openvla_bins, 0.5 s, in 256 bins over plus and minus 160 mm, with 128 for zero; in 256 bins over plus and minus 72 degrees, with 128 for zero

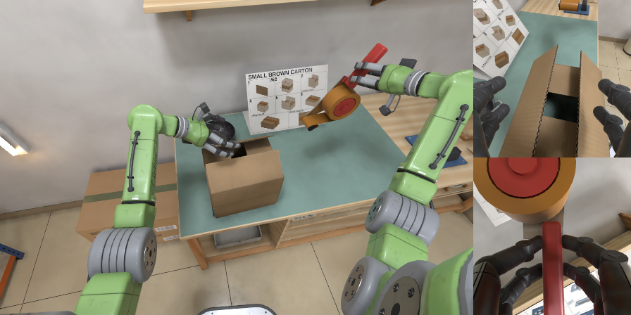R 365 -246 683, -42 -41 81, -86 -8 -50, 15, tips 18 -15 146, 18 16 146, -18 16 145, -18 -15 145. L -34 -68 736, 75 9 66, 41 72 -56, 104, tips 18 60 146, 18 -60 146, -18 -60 147, -18 60 146. Base. Head -4 52. Camera 1594, 0 -62 -79

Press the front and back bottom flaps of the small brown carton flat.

127 128 128 128 128 128 1 128 128 128 128 128 128 128 128 128 128 128 128 128 128 128 128 128 128 211 128 128 128 128 128 128 128 128 128 128 128 128 113 175 126 128 128
